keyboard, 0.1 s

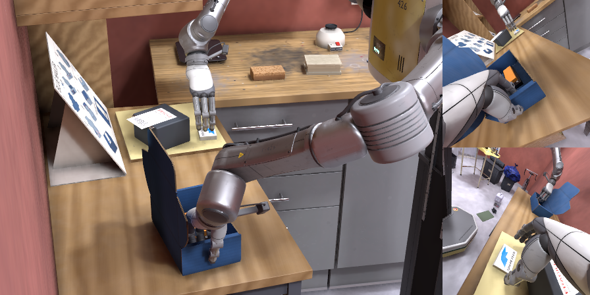R -48 848 1751, 0 100 -1, 14 -1 -99, 82, tips 11 2 134, 24 100 136, 6 101 135, -11 101 131. L -29 875 1161, 0 100 0, 35 0 -94, 4, tips 17 -42 133, 25 -61 135, 7 -62 134, -11 -62 131. Base. Camera 911, 0 47 88, 100 1 0

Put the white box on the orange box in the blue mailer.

R> f9 L> x4 thumb 0 0 -1
